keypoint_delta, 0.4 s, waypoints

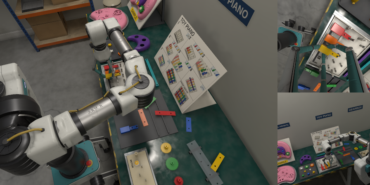R -207 761 662, 0 100 0, 96 0 27, 30, tips 0 -22 199, 18 10 199, -19 10 199. Base. Camera 812, -4 82 58, 100 5 0

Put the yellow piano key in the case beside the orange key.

R500505500517501507488500499t500504499i492497498m507497498
